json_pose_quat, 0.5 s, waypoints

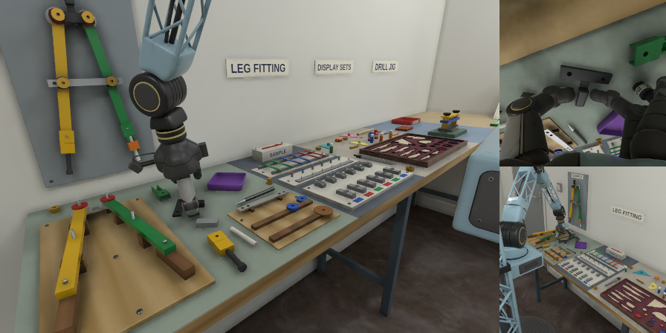R 663 261 7, 7 -18 -98, 89 -42 15, 23, tips 0 -25 158, 30 125 157, 0 22 160, -30 122 160. Camera 140 532 297, 71 -63 -33, -67 -74 -4
{"arm": {"position": [0.663, 0.261, 0.007], "rotation": [0.098, 0.843, 0.528, -0.018], "gripper": 0.023, "thumb": [0.000, -0.025, 0.158], "index": [0.030, 0.125, 0.157], "middle": [0.000, 0.022, 0.160], "ring": [-0.030, 0.122, 0.160]}}

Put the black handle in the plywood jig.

{"arm": {"position": [0.663, 0.262, 0.008], "rotation": [0.100, 0.841, 0.531, -0.014], "gripper": 0.001, "thumb": [0.000, -0.022, 0.158], "index": [0.030, 0.124, 0.158], "middle": [0.000, 0.016, 0.159], "ring": [-0.030, 0.124, 0.158]}}
